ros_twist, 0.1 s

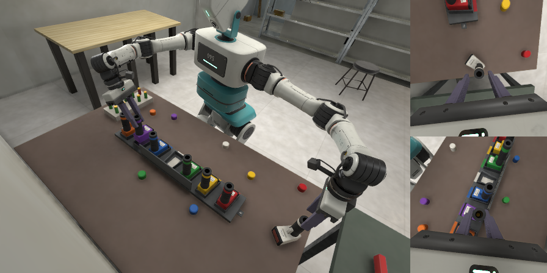R 546 16 160, -20 37 -91, 88 48 0, 32. L 315 709 160, 0 -1 -100, -97 -26 0, 56. Base. Camera 779 674 747, -50 -51 -70, -77 63 9

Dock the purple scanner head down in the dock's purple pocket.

right_twist: {linear: {x: 0.005, y: 0.000, z: -0.024}, angular: {x: 0.00, y: 0.00, z: 0.00}}
right_gripper: {position: 0.022}
left_twist: {linear: {x: -0.002, y: -0.003, z: -0.086}, angular: {x: 0.00, y: 0.00, z: 0.00}}
left_gripper: {position: 0.056}
cmd_vel: {linear: {x: 0.000, y: 0.000}, angular: {z: 0.00}}
